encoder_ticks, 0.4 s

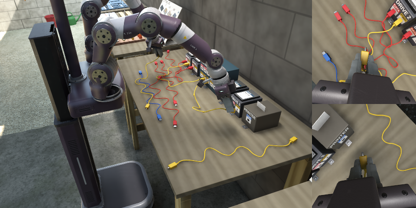R joints 21 15 53 62 -11 30 23, 533 -388 136, 30 -21 -93, -57 -82 0, 16. L joints 0 3 35 113 -64 20 102, 427 254 149, 32 31 -90, 67 -74 -1, 16. Torso joints 737. Base. Camera 29 -1123 732, 21 81 -55, 96 -29 -6
2281,2222,2647,2752,1921,2385,2311,16,2043,2085,2451,3332,1318,2276,3209,16,737,0,0,2048

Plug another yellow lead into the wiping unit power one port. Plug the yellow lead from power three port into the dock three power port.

2255,2229,2664,2782,2030,2321,2086,0,1944,2227,2420,3212,1321,2233,3114,0,737,0,0,2048
